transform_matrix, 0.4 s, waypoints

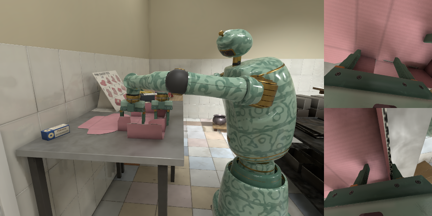R 526 34 816, 0 21 -98, -100 -1 0, 51. L 665 112 831, 6 0 -100, -100 -1 -6, 95. Base. Camera 427 942 1131, 10 -96 -25, -99 -11 0
right matrix: 0.007 -1.000 -0.001 0.526 -0.978 -0.007 0.207 0.034 -0.207 0.000 -0.978 0.816; gripper: 0.051
left matrix: 0.007 -0.998 0.056 0.665 -1.000 -0.007 -0.001 0.112 0.002 -0.056 -0.998 0.831; gripper: 0.095
base: 0.000 0.000 0.000

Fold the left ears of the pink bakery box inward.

right matrix: 0.000 -1.000 -0.016 0.528 -0.981 -0.003 0.196 0.035 -0.196 0.016 -0.980 0.805; gripper: 0.050
left matrix: 0.004 -0.998 0.067 0.695 -1.000 -0.004 -0.003 0.139 0.003 -0.067 -0.998 0.831
base: 0.000 0.000 -0.001
